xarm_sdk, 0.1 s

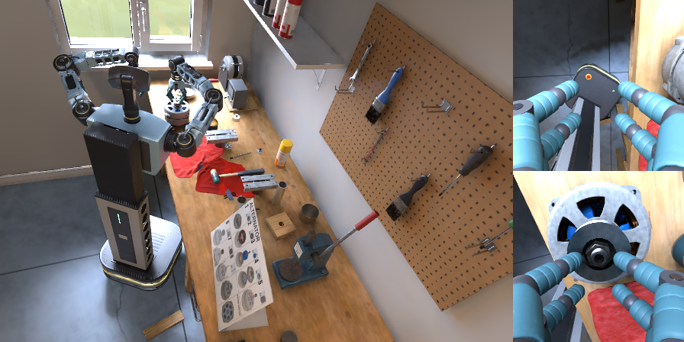R 491 -13 165, 0 0 -100, 33 -95 0, 28, tips 18 -22 131, 19 22 131, -19 22 131, -19 -22 131. L 398 181 200, 2 2 -100, 51 -86 0, 36, tips 19 26 131, 19 -26 131, -19 -26 131, -19 25 131. Base. Camera -919 -617 1281, 69 3 -72, 24 -95 19
right.set_servo_cartesian([491.1, -13.0, 165.4, 180.0, -0.1, 19.0])
right.set_gripper_position(214)
right.move_thumb(18.4, -22.1, 130.9)
right.move_index(18.6, 22.2, 131.0)
right.move_middle(-18.6, 21.9, 130.7)
right.move_ring(-18.6, -22.3, 130.5)
left.set_servo_cartesian([398.1, 181.1, 200.3, -179.8, -1.3, 30.6])
left.set_gripper_position(275)
left.move_thumb(18.6, 26.2, 130.8)
left.move_index(18.6, -26.2, 131.0)
left.move_middle(-18.6, -25.7, 130.9)
left.move_ring(-18.6, 25.4, 131.1)
base.move(0.0, 0.0, 0.0)

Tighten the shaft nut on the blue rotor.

right.set_servo_cartesian([497.9, -23.0, 163.4, 180.0, 0.0, 56.8])
right.set_gripper_position(226)
right.move_thumb(18.4, -22.8, 130.8)
right.move_index(18.6, 23.4, 131.0)
right.move_middle(-18.6, 22.3, 130.7)
right.move_ring(-18.6, -23.5, 130.5)
left.set_servo_cartesian([397.8, 180.9, 200.1, -179.7, -1.4, 30.6])
left.set_gripper_position(274)
left.move_index(18.6, -26.0, 131.0)
left.move_middle(-18.6, -25.5, 131.2)
left.move_ring(-18.6, 24.8, 130.4)
base.move(0.0, -0.2, 0.0)
